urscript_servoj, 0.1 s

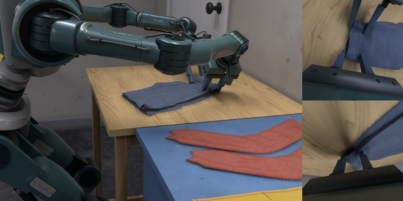R joints 82 30 -85 66 -67 72 -56, 570 -98 818, -5 55 -83, -100 4 9, 40. L joints 83 22 -87 71 -74 62 -36, 557 -4 818, 2 -55 -83, -98 -17 9, 42. Torso joints 269. Base. Camera 13 -1221 1212, 28 90 -34, 96 -29 2
servoj([1.4233, 0.5297, -1.4790, 1.1461, -1.1633, 1.2621, -0.9858]) # right
rq_move(161) # right
servoj([1.4404, 0.3828, -1.5257, 1.2454, -1.2849, 1.0818, -0.6197]) # left
rq_move(157) # left
set_torso([0.269])
set_base([0.000, 0.000, 0.0000])

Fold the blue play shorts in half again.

servoj([1.4136, 0.5255, -1.4806, 1.1374, -1.1651, 1.2565, -0.9945]) # right
rq_move(162) # right
servoj([1.4339, 0.3799, -1.5272, 1.2390, -1.2864, 1.0785, -0.6256]) # left
set_base([0.000, 0.000, -0.0005])
